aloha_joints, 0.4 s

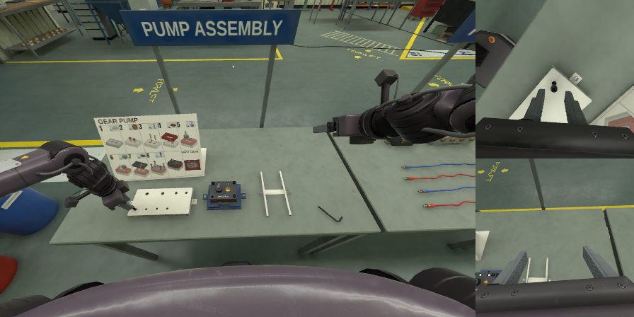R joints 119 87 -93 136 -75 -12 -46, 477 -296 367, 70 6 -71, 8 -100 0, 92. L joints 100 79 -121 104 -69 -3 59, 394 415 84, 0 0 -100, 82 58 0, 32. Torso joints 850. Base. Camera 130 -2 675, 62 -2 -78, -4 -100 0
[1.747, 1.380, -2.117, 1.824, -1.199, -0.058, 1.037, 0.29, 2.081, 1.525, -1.624, 2.374, -1.305, -0.206, -0.811, 0.83, 0.850, 0.000, 0.000, 0.000]

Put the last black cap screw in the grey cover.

[1.746, 1.375, -2.115, 1.825, -1.199, -0.057, 1.042, 0.29, 2.081, 1.525, -1.625, 2.374, -1.305, -0.206, -0.811, 0.83, 0.850, 0.000, 0.000, 0.000]
